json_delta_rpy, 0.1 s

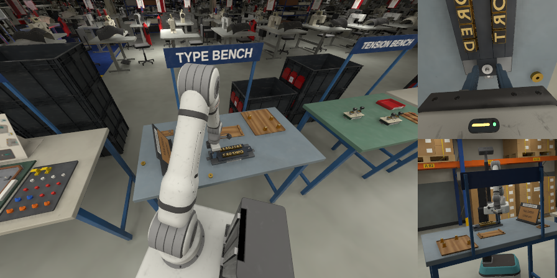R 41 -472 44, 0 0 -100, -45 89 0, 34. Base. Head -77 46. Camera -58 72 747, 16 -68 -72, -97 -23 0

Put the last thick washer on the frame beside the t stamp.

{"arm": {"position": {"x": 0.5, "y": -0.4, "z": 4.2}}}
